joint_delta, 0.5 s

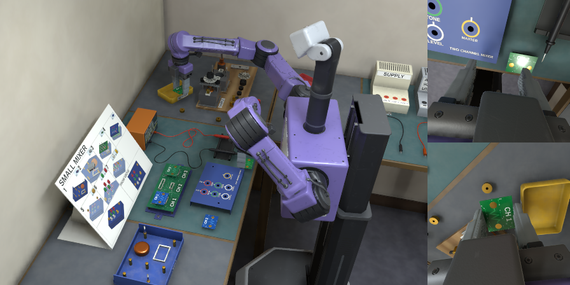R joints 107 67 82 81 -42 -123 3, 530 -453 101, -1 1 -100, 80 -60 -1, 43. L joints 141 -1 72 115 -25 -70 105, 260 -84 76, 0 0 -100, -14 -99 -1, 66. Torso joints 603. Base. Camera 276 1250 1246, 5 -77 -64, -100 -9 3

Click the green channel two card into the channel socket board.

R441454518236437544289489 L485398510435490533523500 B500500500
